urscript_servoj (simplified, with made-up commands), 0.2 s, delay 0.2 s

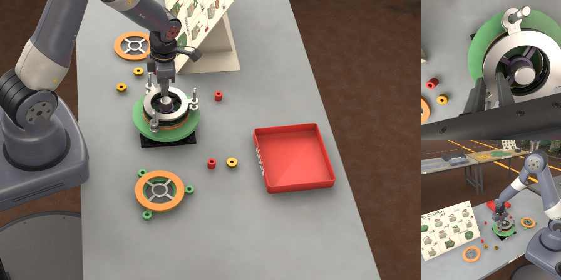R joints -12 37 104 0 38 30, 435 78 899, 1 0 -100, -30 -95 0, 20. Torso joints 541. Base. Camera -95 -1137 2277, 31 56 -77, 90 -44 5
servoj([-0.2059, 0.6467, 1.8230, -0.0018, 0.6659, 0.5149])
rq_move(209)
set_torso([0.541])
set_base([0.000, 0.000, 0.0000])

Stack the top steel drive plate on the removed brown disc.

servoj([-0.2070, 0.5210, 1.7953, -0.0077, 0.8201, 0.5189])
rq_move(254)
set_base([0.000, 0.000, 0.0001])
